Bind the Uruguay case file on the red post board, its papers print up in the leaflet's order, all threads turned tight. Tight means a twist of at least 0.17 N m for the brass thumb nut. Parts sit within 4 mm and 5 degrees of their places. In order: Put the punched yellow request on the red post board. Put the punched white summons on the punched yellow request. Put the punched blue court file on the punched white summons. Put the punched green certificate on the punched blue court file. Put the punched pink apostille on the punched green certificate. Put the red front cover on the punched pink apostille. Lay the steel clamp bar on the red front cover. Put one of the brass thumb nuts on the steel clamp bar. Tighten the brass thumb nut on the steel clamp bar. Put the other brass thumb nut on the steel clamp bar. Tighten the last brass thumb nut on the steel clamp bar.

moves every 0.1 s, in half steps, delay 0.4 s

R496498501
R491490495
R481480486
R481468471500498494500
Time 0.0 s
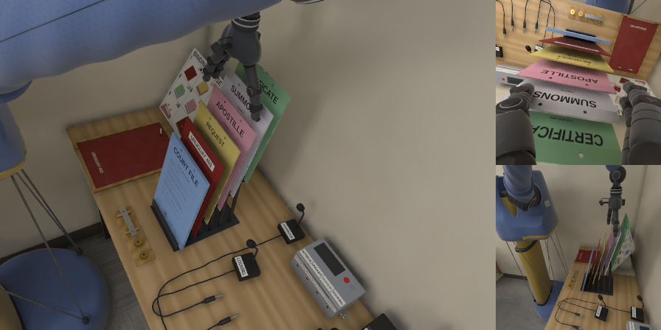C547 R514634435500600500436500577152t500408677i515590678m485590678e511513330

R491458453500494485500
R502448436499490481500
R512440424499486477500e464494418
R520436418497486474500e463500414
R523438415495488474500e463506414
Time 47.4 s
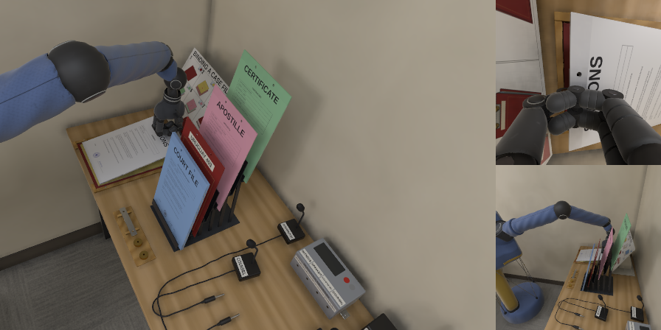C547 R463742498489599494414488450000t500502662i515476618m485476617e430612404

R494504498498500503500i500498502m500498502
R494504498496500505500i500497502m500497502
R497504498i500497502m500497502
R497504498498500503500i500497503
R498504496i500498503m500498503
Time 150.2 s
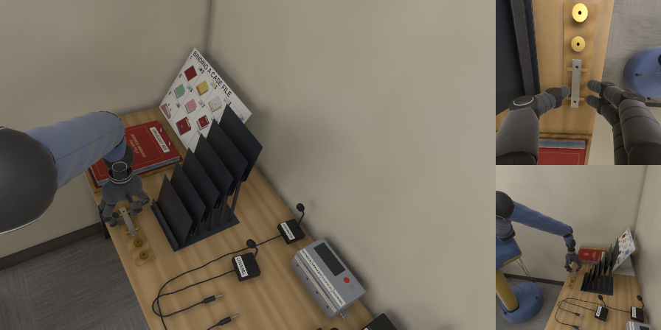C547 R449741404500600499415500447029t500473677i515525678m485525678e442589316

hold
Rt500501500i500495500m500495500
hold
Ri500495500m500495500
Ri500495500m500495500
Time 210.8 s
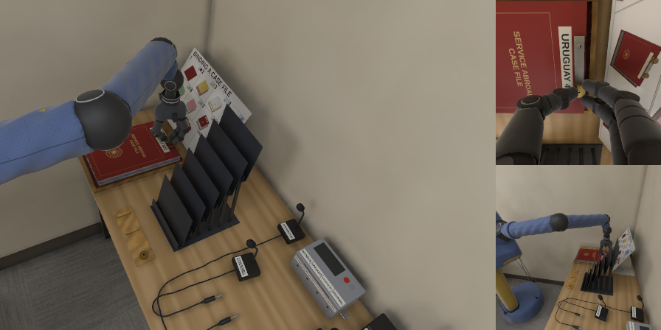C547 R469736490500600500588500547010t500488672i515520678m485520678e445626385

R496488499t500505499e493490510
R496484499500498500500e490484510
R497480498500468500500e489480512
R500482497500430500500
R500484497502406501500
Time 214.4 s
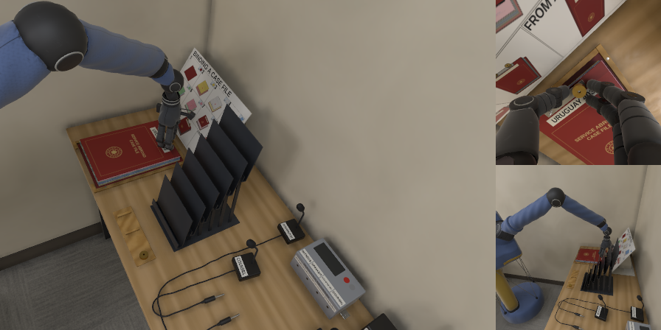C547 R469738491500600499478499403029t500473677i515524678m485525678e423593400

R498496496500546500500i500499499m500495500
R497498500500556500500m500495500
R497496500500558500500m500495500
R498496499500560500500t500506498i500496499m500498499
R498496499500560500500t500514495i500490497m500492496
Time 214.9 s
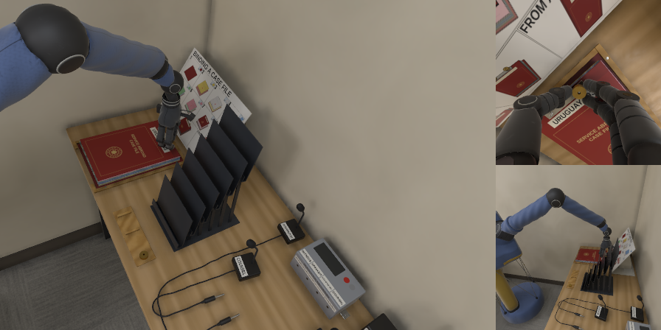C547 R469738490500600500466500406017t500478677i515517679m485517678e425594399

R498496499500560500500t500521491i500484494m500486493
R498496499500554500500
R497496498500534500500t500516493i500486495m500491497
Rt500518492i500486495m500489496
Rt500520491i500485494m500486494
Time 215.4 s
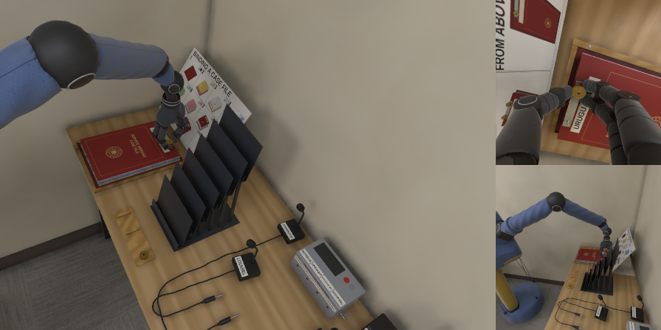C547 R469738490500600500426500433014t500479677i515517678m485514678e429599396

R497496498t500521491m500485494
Rt500516493i500488495m500489495
Rt500506498i500496499m500496499
R497494498t500499500i500501500m500501500
Rt500498500i500502500m500503500
Rt500497500i500503500m500504500
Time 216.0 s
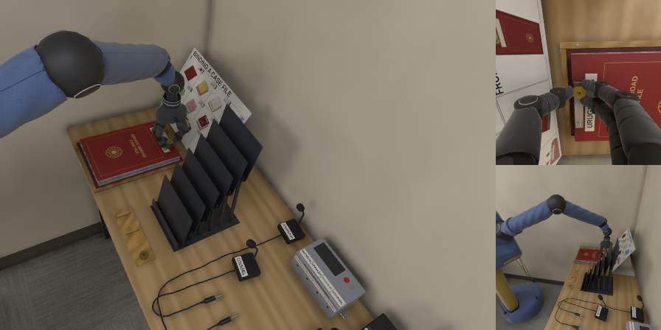C547 R469738490500600500411500454012t500480677i515515678m485514677e432601394

Rt500496500i500504500m500505500
Rt500495500i500507500m500508501
R498496499t500497500
Rt500500499
hold
Rt500501500m500502500
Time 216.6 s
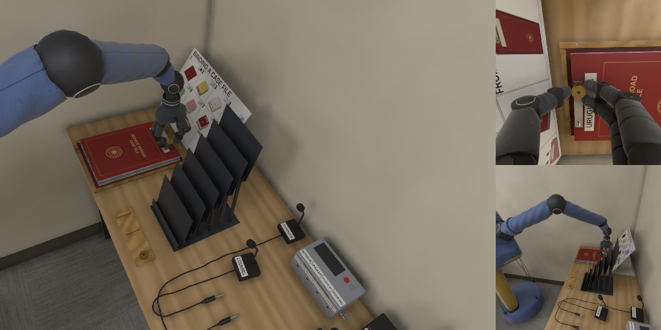C547 R469738490500600500411500454023t500474677i515520678m485519677e432601394

R497490498m500501500
R497484498500492500500
R498484499500454500500
R498488499500412500500
R497494498500390500500
R495500496502390501500
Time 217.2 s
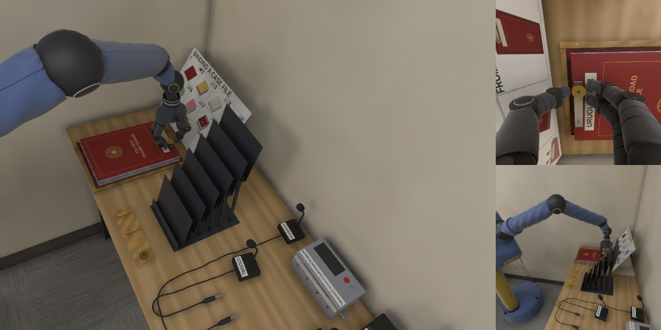C547 R469738490500600500411500454028t500474677i515524678m485524678e432601394

R497504498502428501500
R500506497501472498500
R500504497
hold
hold
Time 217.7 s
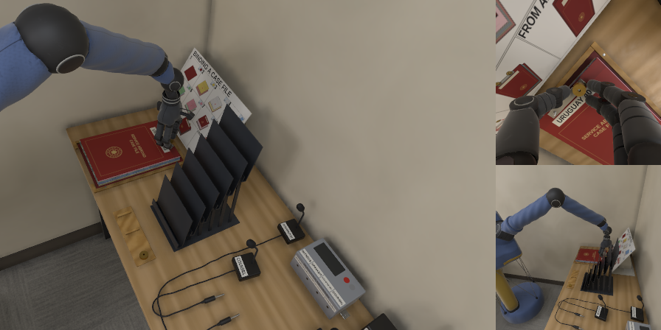C547 R469737490500600499473499404028t500474677i515524678m485524678e424593399

hold
hold
R498498496t500505500i500496500m500495500
R498500496
Rt500505500i500496500m500495500
R497498498500504500500t500501500i500495500m500495500
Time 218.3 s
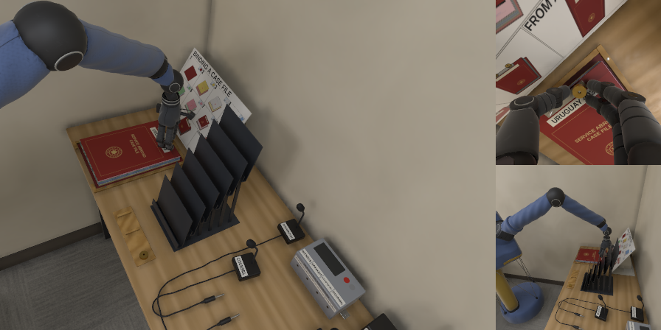C547 R469738491501600500478500403028t500474677i515524678m485524678e423592400

R497496498500524500500t500499500m500495500
R498496499500546500500t500499500i500495500m500495500
R498496499500556500500i500501500m500495500
R498496499500558500500i500501500m500495500
R498496499500560500500t500501500i500499500m500499500
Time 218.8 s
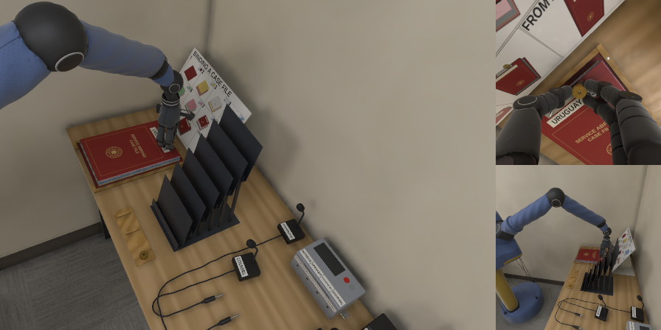C547 R469738490500600500471500404018t500478677i515519678m485517678e424593400

R498496499500560500500t500509497i500493498m500494497
R500496497500558500500t500517493i500486495m500488494
R500496497498554499500t500523490i500483493m500484492
R498496496498534499500t500519492i500485494m500489495
R497496498500512500500t500521491i500485494m500485494
